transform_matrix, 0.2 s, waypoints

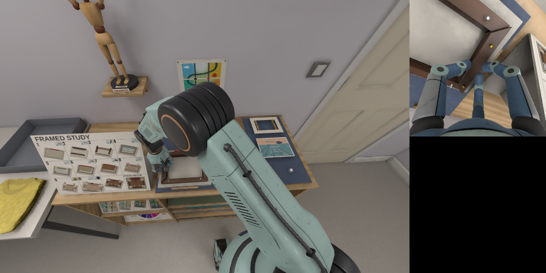R 400 385 51, 0 0 -100, 0 100 0, 20, tips 0 -22 147, 13 10 145, -13 10 145. Base. Camera 44 205 737, 60 -4 -80, -7 -100 0
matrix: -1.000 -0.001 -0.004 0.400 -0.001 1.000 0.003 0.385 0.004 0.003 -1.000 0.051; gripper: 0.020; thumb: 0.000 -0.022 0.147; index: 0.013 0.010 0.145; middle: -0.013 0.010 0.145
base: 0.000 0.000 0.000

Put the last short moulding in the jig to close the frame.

matrix: -1.000 0.006 -0.003 0.400 0.006 1.000 0.002 0.385 0.003 0.002 -1.000 0.051; gripper: 0.005; thumb: 0.000 -0.015 0.144; index: 0.012 0.006 0.144; middle: -0.012 0.007 0.144
